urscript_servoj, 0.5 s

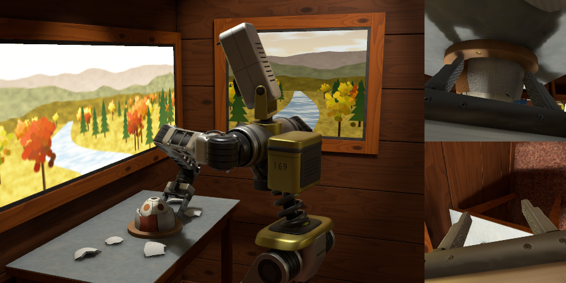R joints 38 68 -35 105 -122 68 -89, 521 -379 126, 57 1 -82, -73 -46 -51, 83. L joints 92 -12 -128 66 -80 98 -20, 426 64 40, -5 68 -73, -100 3 9, 99. Torso joints 354. Base. Camera -762 1296 631, 61 -77 -18, -79 -62 -1
servoj([0.6569, 1.1788, -0.6127, 1.8272, -2.1224, 1.1805, -1.5455]) # right
rq_move(62) # right
servoj([1.6073, -0.2074, -2.2364, 1.1511, -1.4009, 1.7187, -0.3503]) # left
rq_move(27) # left
set_torso([0.354])
set_base([0.000, 0.000, 0.0000])

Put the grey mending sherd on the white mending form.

servoj([1.6013, -0.2382, -2.2268, 1.1228, -1.3937, 1.7323, -0.3467]) # left
set_base([0.000, 0.000, -0.0004])
